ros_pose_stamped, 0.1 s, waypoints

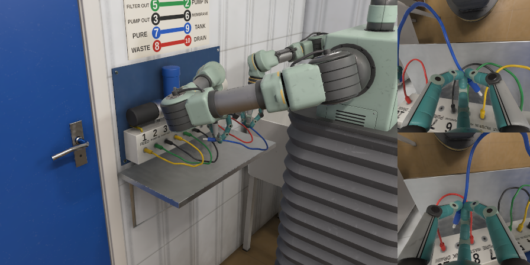R 468 -129 115, 2 19 -98, 56 81 17, 1, tips 0 -11 147, 7 4 146, -3 5 144. L 471 47 115, -3 -20 -98, -44 88 -17, 1, tips 0 11 146, 4 -5 145, -6 -5 144. Base. Camera -231 987 628, 60 -70 -39, -76 -65 -1
right_pose: {position: {x: 0.4684, y: -0.1289, z: 0.1145}, orientation: {x: -0.295, y: -0.951, z: -0.096, w: 0.018}}
right_gripper: {position: 0.0008}
right_thumb: {thumb_x: 0.0000, thumb_y: -0.0111, thumb_z: 0.1467}
right_index: {index_x: 0.0065, index_y: 0.0044, index_z: 0.1458}
right_middle: {middle_x: -0.0034, middle_y: 0.0052, middle_z: 0.1437}
left_pose: {position: {x: 0.4712, y: 0.0475, z: 0.1148}, orientation: {x: 0.225, y: -0.969, z: 0.096, w: 0.039}}
left_gripper: {position: 0.0012}
left_thumb: {thumb_x: 0.0000, thumb_y: 0.0109, thumb_z: 0.1465}
left_index: {index_x: 0.0042, index_y: -0.0054, index_z: 0.1449}
left_middle: {middle_x: -0.0062, middle_y: -0.0052, middle_z: 0.1444}
base: {forward: 0.0000, left: 0.0000, turn_left: 0.000}

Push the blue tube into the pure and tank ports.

right_pose: {position: {x: 0.4968, y: -0.1438, z: 0.1120}, orientation: {x: -0.201, y: -0.973, z: -0.111, w: 0.015}}
right_gripper: {position: 0.0109}
right_thumb: {thumb_x: 0.0000, thumb_y: 0.0089, thumb_z: 0.1347}
right_index: {index_x: -0.0142, index_y: -0.0086, index_z: 0.1296}
right_middle: {middle_x: 0.0128, middle_y: -0.0079, middle_z: 0.1302}
left_pose: {position: {x: 0.4981, y: 0.0003, z: 0.1127}, orientation: {x: 0.116, y: -0.986, z: 0.112, w: 0.041}}
left_gripper: {position: 0.0093}
left_thumb: {thumb_x: 0.0000, thumb_y: -0.0081, thumb_z: 0.1355}
left_index: {index_x: -0.0144, index_y: 0.0084, index_z: 0.1295}
left_middle: {middle_x: 0.0121, middle_y: 0.0065, middle_z: 0.1308}
base: {forward: 0.0001, left: -0.0001, turn_left: 0.000}
